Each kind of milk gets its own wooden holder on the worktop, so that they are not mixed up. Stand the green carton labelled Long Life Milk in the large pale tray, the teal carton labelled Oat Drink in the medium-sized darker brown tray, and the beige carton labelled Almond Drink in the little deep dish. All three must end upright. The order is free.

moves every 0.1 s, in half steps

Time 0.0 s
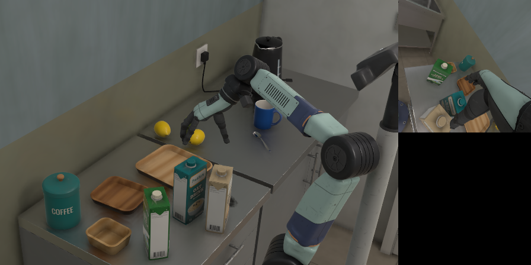C532 R512725602500600500400500492096t515488623i521606624m504606625r487607622l472604602e589686529

Rt500501500i500499500m500499500r500499500l500499500
R493504495t500505501i500495501m500495500r500495500l500497502
R482510485500496500500t500504501i500494501
R463520469500494500500t500506501i500494501m500495500r500495500
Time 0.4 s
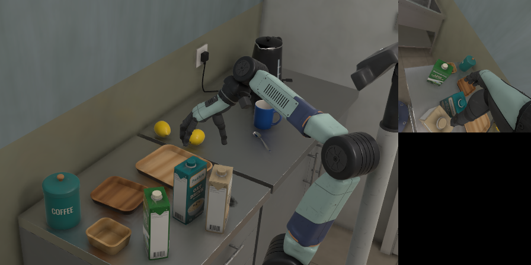C532 R510726601500600500400500491094t515492624i521600625m504602625r488602622l472602604e590686529

R441530452500490500500m500495500r500496500l500498501
R425540439500488500500t500507501m500499500l500497502
R413544430500484500500t500515502i500493501m500497500r500498500
R410548427500484500500t500505501i500498500
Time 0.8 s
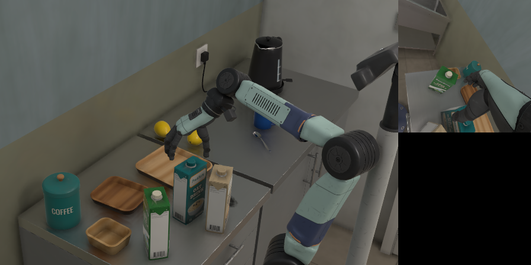C532 R498732591500600500401500484078t515503626i521594626m504598625r488598622l472598606e590686530

R409550425500484500500t500509501i500495501m500496500
R413552426500484500500t500492498i500504499m500499500
R418554430499486502500m500501500
R433550445499488502500
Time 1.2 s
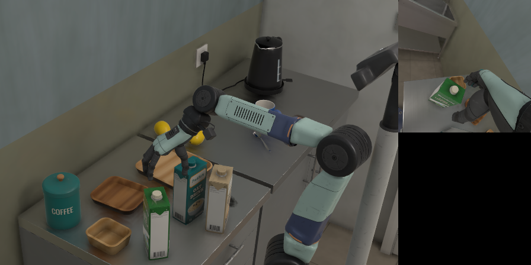C532 R484741579501600500403501476084t515498624i521597625m504597625r488598622l472597606e587685532

R453544461499492502500m500501500
R474530479
R488518491
hold
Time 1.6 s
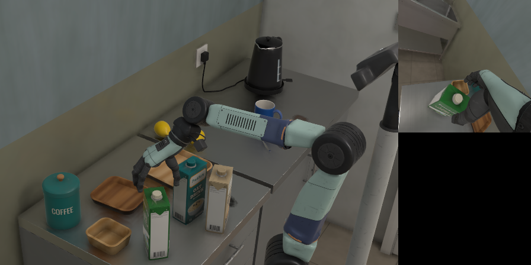C532 R480746575500600500404500473086t515497624i521598625m504598625r488598622l472597606e584685534

R500502500
R500500500
hold
R500502500
R500516500
R500534500t500507500i500494500m500495500r500493500l500495502
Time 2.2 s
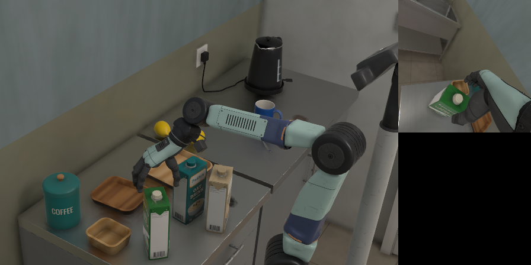C532 R480747575500600500404500473086t515497624i521598625m504598625r488598622l472597606e584685534

R500560500r500490500
R500578500t500507500i500495500m500495500r500495500l500495502
R500582500t500504500i500495500m500495500r500496500
R500574500i500499500m500499500
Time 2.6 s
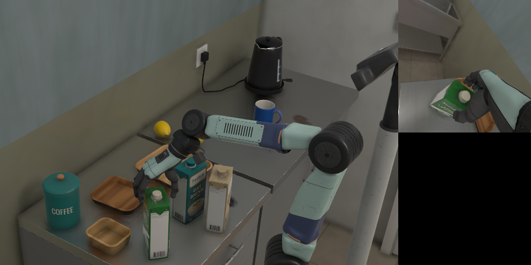C532 R480757575500600500404500473072t515504624i521591625m504592625r488591622l472590609e582684534

R502558501t500509500i500496500m500498500
R502542501t500501500i500499500
R502526501i500498500m500497500
hold
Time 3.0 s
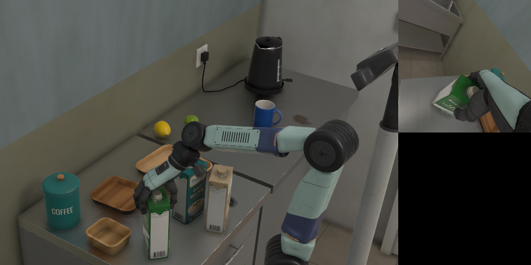C532 R480766576500600500404500473066t515508624i521588625m504590625r488589622l472590609e579684535

hold
Rt500506500i500495500m500495500r500495500l500496500
Rm500495500l500496500
Ri500495500m500495500r500495500l500497500
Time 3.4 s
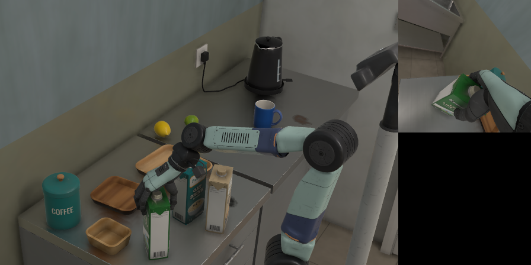C532 R480766576500600500404500473060t515510624i521585625m504585625r488585622l473585610e579684535

Rt500505500i500501500m500501500r500495500l500501499
Rt500506500i500497500m500499500r500495500l499498498
R500500500t501517498i500491499m500496499r500498500l499499499
Rt502526496i500484499m500492499r500497500l499506498
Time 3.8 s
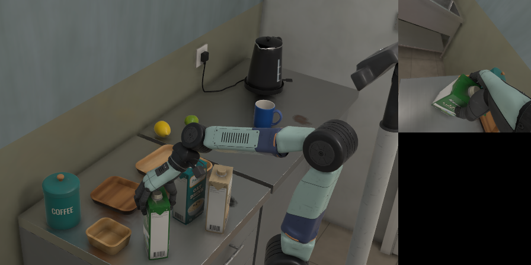C532 R480766576500600500404500473055t515514624i521584625m504584625r487583622l473581610e579684535

Rt502528495i500484499m500492499r500496499l500503499
Rt502528494i500482498m500490498
Rt501527494i499482498r500495499l500499500
Rm500490499l500499500
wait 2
R500498500
R500488500
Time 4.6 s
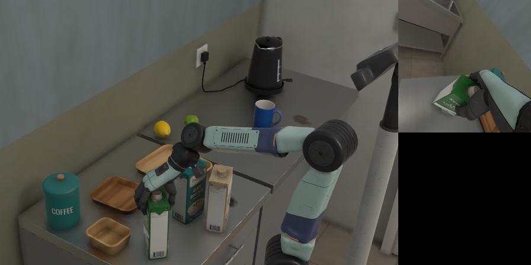C532 R480766576500600500404500473052t515516624i520583625m504583626r487582621l473583609e579684535

R500476500
R500456500
R500436500
R500426500
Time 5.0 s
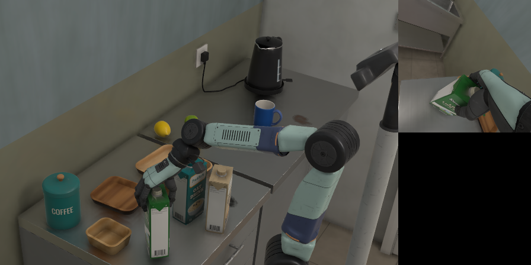C532 R480762575500600500404500473052t516515625i520582625m504582626r487582621l473583609e581684534

R500420500
R499430502
R499446502t500528493i500483498r501496500l500499500
R500468500
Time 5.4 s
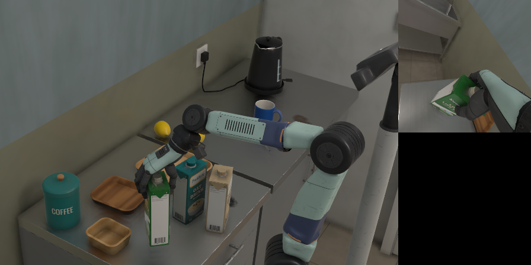C532 R480751576500600500404500473052t516515625i520582625m504582626r487582621l473583609e583685534

hold
hold
hold
R497492518
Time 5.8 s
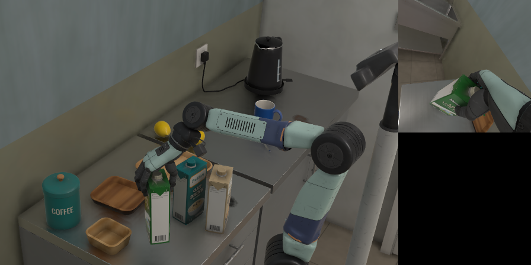C532 R480750575500600500404500473052t516515625i521582625m504582626r488582621l473582609e584685534

R493492540502502501500
R488492577502506501500
R482494602502508501500
R480494625502508501500
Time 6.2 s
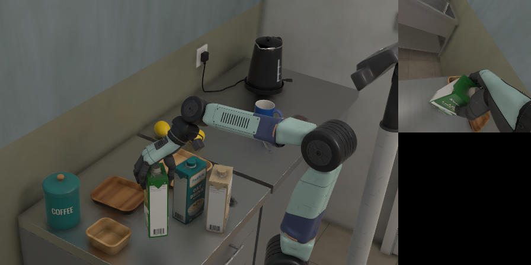C532 R478749585500600501403500475052t516515625i521582625m504582626r488582621l473582609e576684535

R480494636502508501500
R485494640502510501500
R489494641502510501500
R498494640504510501500
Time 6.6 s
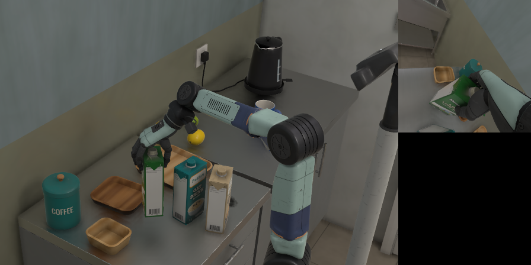C532 R475749607500600501402500480052t515515625i521582625m504582626r488582621l473582609e557684540

R503494643504510500500
R513494640504510501500
R519494640502510501500
R529494637502510501500t499528493i500483498m501491498r500496500l500499500
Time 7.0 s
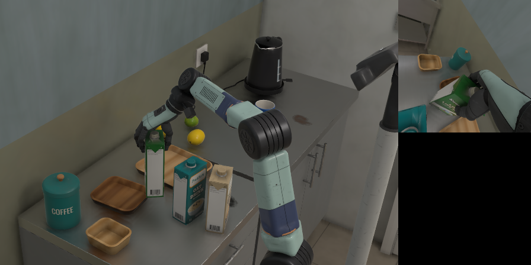C532 R476749630499600503401500486052t515515625i521582625m504582626r488582621l473582609e542687551

R535494638502510501500
R543494634504510501500
R550494633504510501500
R553498630504510501500
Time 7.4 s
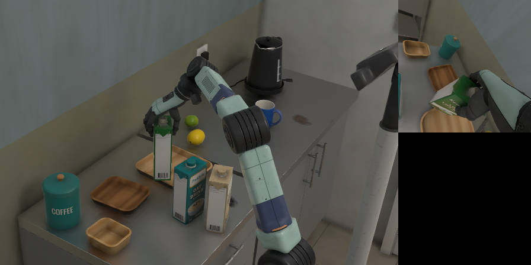C532 R481749653499600504400499491052t514515624i521582626m504582626r488582622l473581609e533694565

R555508626502510501500
R548534608502508501500
R540558586502506501500
R525564552
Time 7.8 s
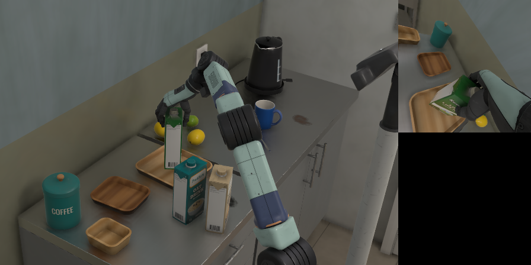C532 R489754672499600504400499496052t514515624i521582626m505582626r488582622l473581609e531701580

R512558526
R503542508
R500530500
R501516498
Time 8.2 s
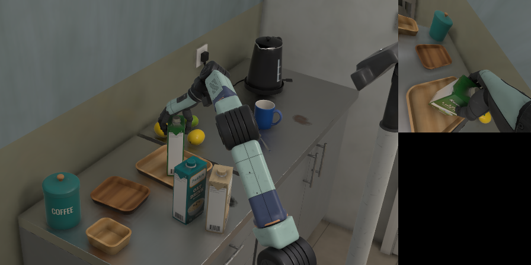C532 R491764675499600505400499497052t514515624i521582626m505582626r488582622l473581609e531703584

Rt502529493l500499500
hold
hold
R499508502t501522496i500488499m500494499r500497500
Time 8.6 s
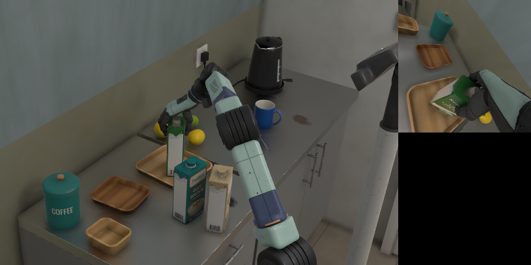C532 R491764675499600505400499497052t515515624i521582626m505582625r488581622l473580609e531703583

Rt500508499i500496500m500498500r500499500
Rt499499500i500501500m500501500r500501500l500502500
Rt499497500i500503500m500504500r500504500l500504500
Rt498496500i500505500m500505500r500506500l500505500
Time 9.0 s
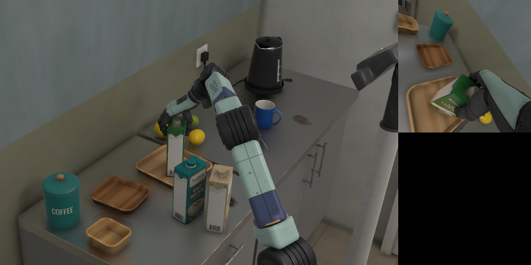C532 R491764675499600505400499497057t516512625i521584626m505583626r488583622l472582609e531703583

R500504500t499491500i500509500m500509500r500508500l500507500
Rt499491500i500506500m500504500r500504500l500506500
Rt500495500i500501500
Rt501500500m499498500l500501500
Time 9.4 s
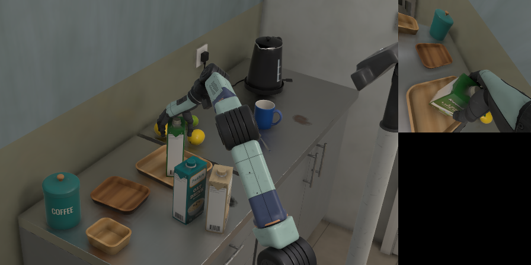C532 R491765675499600505400499497072t514503625i521591626m505590626r488589622l472589609e531703584

hold
Rt500502500
Ri500499500
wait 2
R500480500t500493500i500507500m500507500r500507500l500506497e495500496
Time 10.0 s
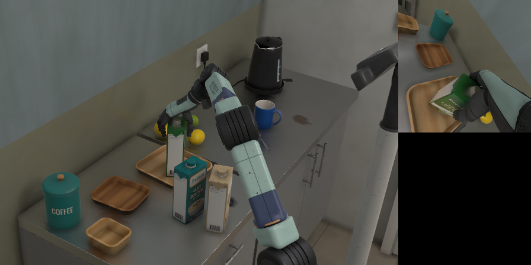C532 R491765675499600505400499497069t515505625i521588626m504588626r488589622l472590609e531703584

R500456500t500491500i500509500m500509500r500509500l500508497
R501418498
R502392490500504500500
R508384462500514500500
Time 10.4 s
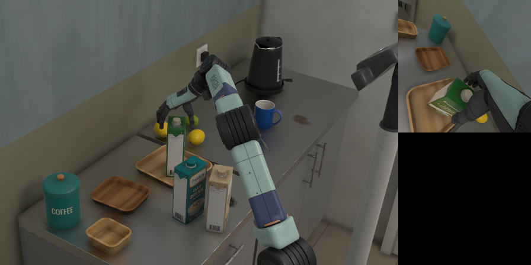C532 R491755675499600505400499497086t515496625i521597626m504597626r488598622l472598606e531703583

R512396430498524499500
R517430395497536501500
R521464371496544500500
R526490358496548500500
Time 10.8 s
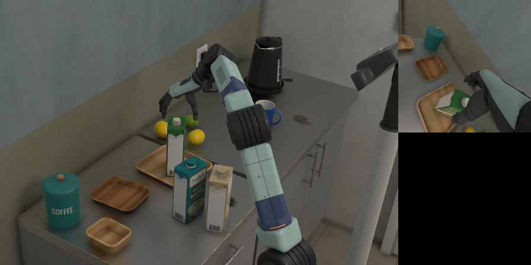C532 R493741661499600504401499514086t515496625i521597626m504597626r488598622l472598606e537692565

R528502354496550500500
R528506354496550500500
R527508356496550500500
R526512360496548500500
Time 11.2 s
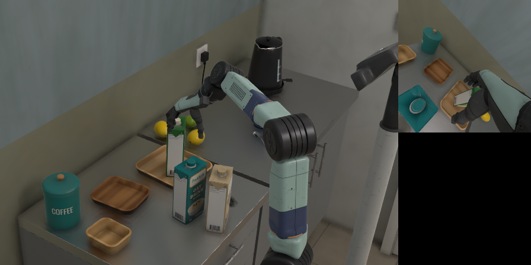C532 R498742637500600502409499542086t515496625i521597626m504597626r488598622l472598606e560683540

R523516367497546501500
R518520396498536499500
R513524426500526500500
R506518462
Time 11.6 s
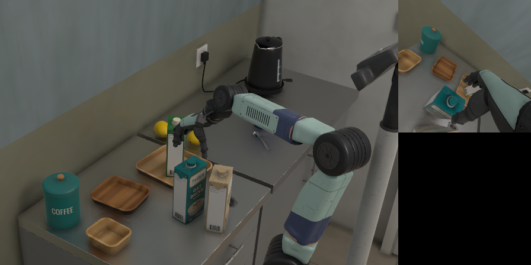C532 R502745618500600501421499561086t515496625i521597626m504597626r488598622l472598606e586685530

R503512482
R500504494498502499500
hold
hold
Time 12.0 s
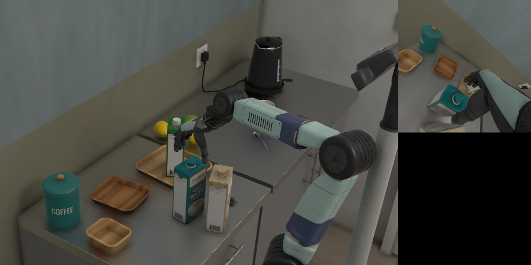C532 R502746616500600500422500563086t515496625i521597626m504597626r488598622l472598606e588686529

hold
R499514502
R499532502t500505500i500495500m500495500r500495500l500496502
R499560502t500502501i500499500m501500500
R500578500t500511502i500495501m500497500r500495500l500496502
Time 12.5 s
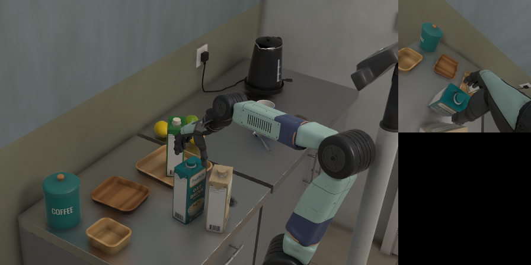C532 R502750616500600500422500563081t515499625i521594626m504595626r488594622l472595607e587686530

R500584500t500503500i500497500m500496500r500495500l501496502
R500576500t500506499i500497500l501496501
R500560500i500499499m500495499r500497500l500497501
R500544500t500499499i500498500m500496500r500498500
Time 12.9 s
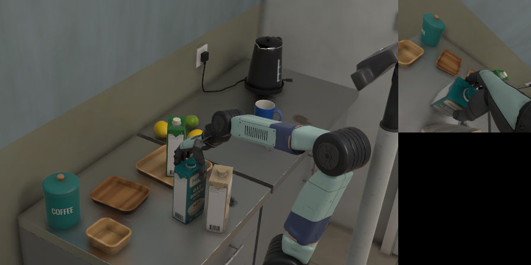C532 R502763616500600500422500563071t515505625i521591626m504591625r488589622l473590609e585685531

R500526500t500501500i500497500
Rt500505500
Rt501517499i500493500m500496499
Rt500503500i500497500m500495500r500495500l500495500
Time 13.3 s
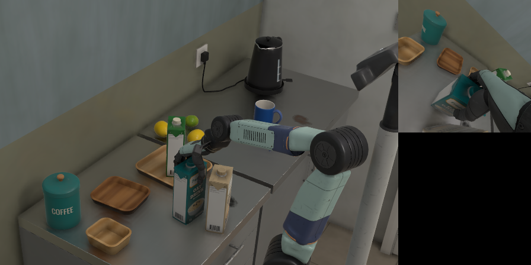C532 R502766616500600500422500563062t515510625i521587626m504587625r488588622l472590609e583685531

Ri500497500m500495500l500494500
R500500500t500503500i500499500m500499500r500494500l500494500
Rt501516498i500494499m500497499
Rt502527495i499488499m500495499
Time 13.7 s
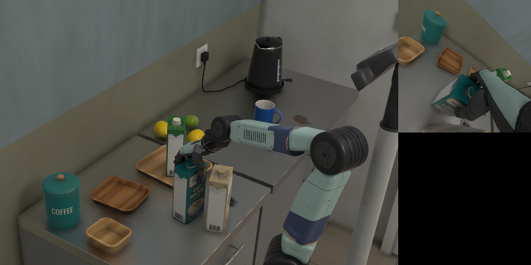C532 R502766616500600500422500563056t515513624i521584625m504584625r488583622l472583609e583685531

Rt502529494i499487499m500493499r500496499
Rt502529494i500485499m500490499r500495499l500499500
Ri500483498m500489498l500497500
Rt501527494r500495500
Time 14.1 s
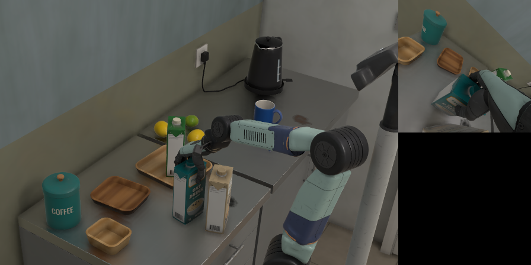C532 R502766616500600500422500563052t516515624i521582625m503582625r488581621l472581609e584685531

Rt501528493
Ri500485498m501491499r500495500
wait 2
R500488500
R500474500t500529493
R500456500
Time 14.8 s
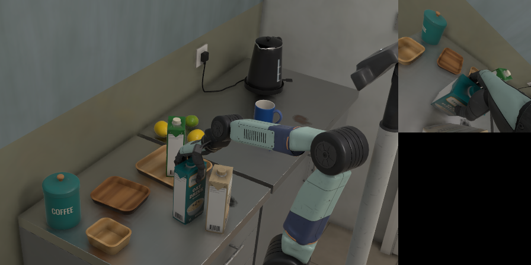C532 R502765616500600500422500563052t516515624i521582625m504582625r487581622l472581609e584685531

R499440502
R499440502
R500442500
R500458500
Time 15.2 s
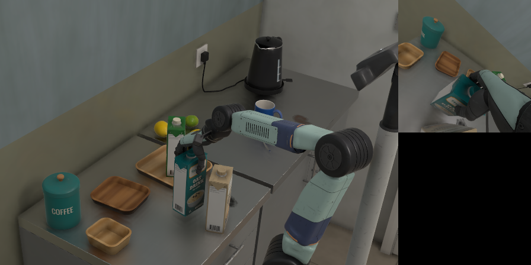C532 R502757616500600500422500563052t516515624i521582625m504582625r487581622l472581609e586685530

R500474500
Rt499529493
hold
hold
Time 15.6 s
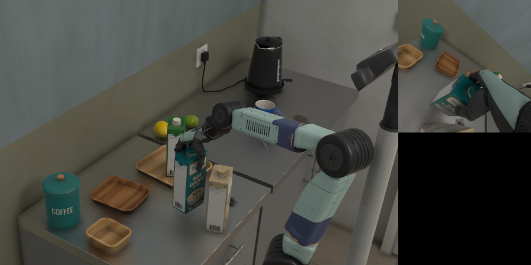C532 R502755616500600500422500563052t516515624i521582625m504582626r487581622l472581609e587685530

R490480503r501495499l501498500
R476466508500496500500
R441462520502492501500
R407468531502488501500
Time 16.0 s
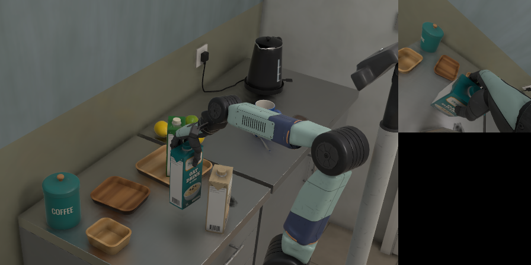C532 R497751618500600500421500561052t516515624i521582625m504582626r488581621l473580609e584685531

R380482540503484499500
R368488544503482499500
R363494546503482499500
R363494546502482501500
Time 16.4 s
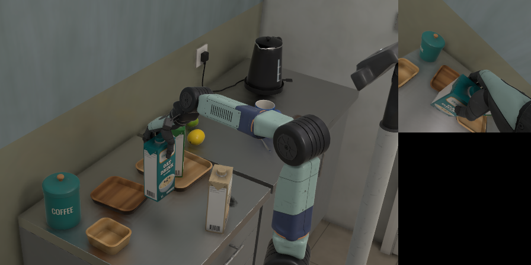C532 R476750625501600501415500553052t516515624i521582625m504582626r488581621l473580609e563683538

R363494546502482501500
R367498545502482501500
R381522542502484501500
R399548534502488501500
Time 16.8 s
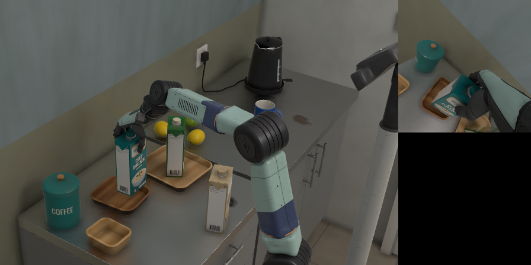C532 R454752632501600502410500544052t516515624i521582625m504582626r488581621l473580609e541687546

R436562523501492503500
R466562511
R492548503
R500534500t498529493m500491498l499499500
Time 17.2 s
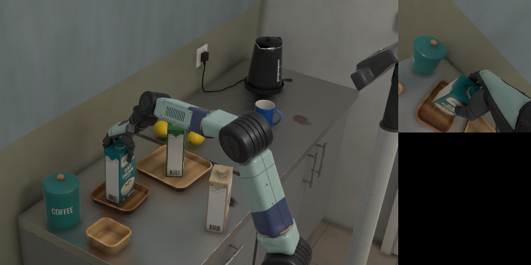C532 R448763633500600502409499542052t516515624i521582625m504582626r488581621l473580609e532690551

R502518501
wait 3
R502508501t499515498i500493500m500495499r500498500l500499500
Rt501500500i500499500m500499500r500499500l501500500
Rt500498500i500502500m500502500r500502500l500502500
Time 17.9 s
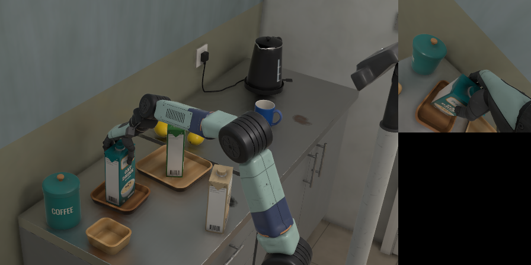C532 R448764634500600502409499542055t516513624i521583625m504583625r488582621l473580609e532691551

Rt500496500i500504500m500504500r500504500l500503500
Rt499490500i500509500m500509500r500509500l499510500
Ri500509500m500509500r500510500l501507501
Rt500494500i500506500r500505500l501503500
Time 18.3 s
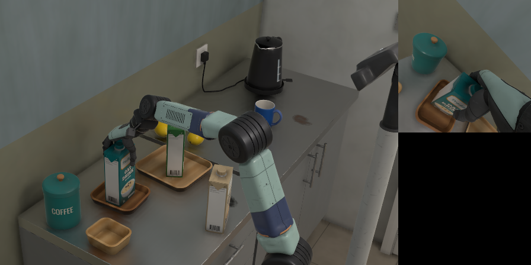C532 R448765634500600502409499542073t515504625i521593625m504592626r488591621l472590609e532691551

Rt500499500i500498500m500499500r500499500l501501500
Rt500501500i500495500m500496500
Rl499502499
Rl499502499
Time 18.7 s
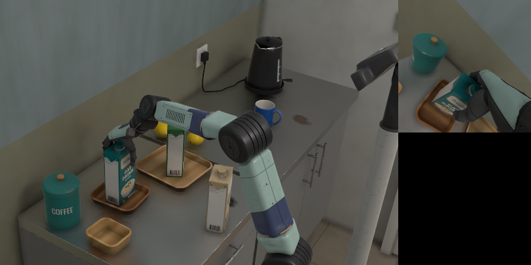C532 R448765634500600502409499542069t515505625i521589625m504589626r488589621l473588609e532691551

hold
Rl499502499
hold
R500498500t500494500i500507500m500506500r500507500l500506498
R500482500t500492500i500509500m500509500r500509500l499514495
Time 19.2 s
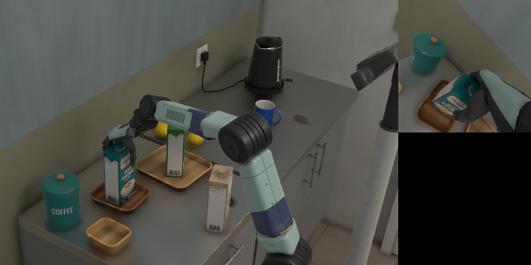C532 R448765634500600502409499542071t515504625i521590626m504590626r488590622l473588610e532691551

R500458500
R503422499l499507497
R508396497l499502499
R532386489500498500500
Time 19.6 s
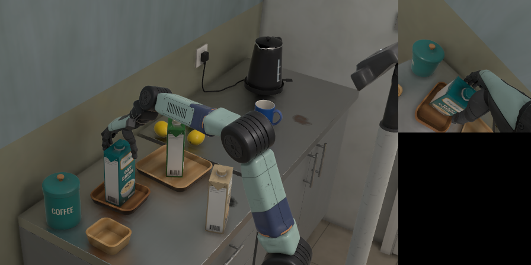C532 R448755633500600502409499542086t515497624i521597625m504598626r488598622l473598606e534690550

R560394478500494500500
R595426465498492499500l500501500
R617460457498490499500
R632488452498488499500
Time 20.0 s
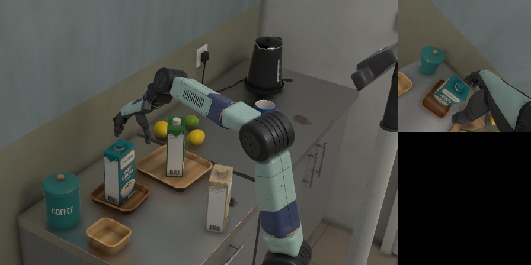C532 R461741629500600502408499539086t515497625i521597625m504598626r488598622l472598606e546686545

R635500449498488499500
R635504449498488499500
R635504449498488499500
R635504449498488499500
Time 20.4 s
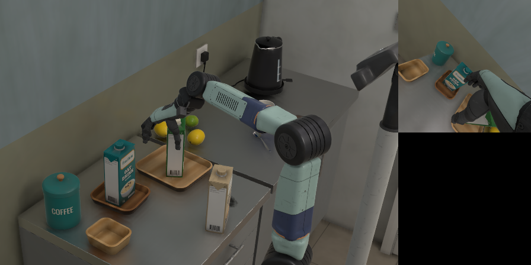C532 R483741621500600502405499532086t515497625i521597625m504598626r488598622l472598606e566683537

R635504449498488499500
R637506450498488499500
R635506449498488499500
R632510452498488499500e605528450
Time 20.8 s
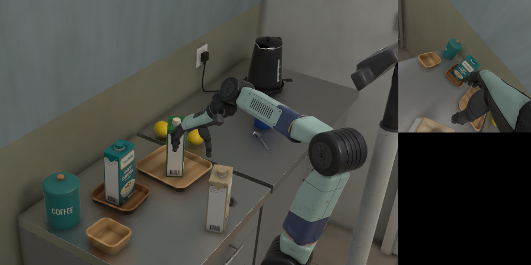C532 R506742613499600501403499526086t515497625i521597625m504598626r488598622l472598606e585685529

R622512455499488497500
R597520464499490497500
R568524474
R535520486
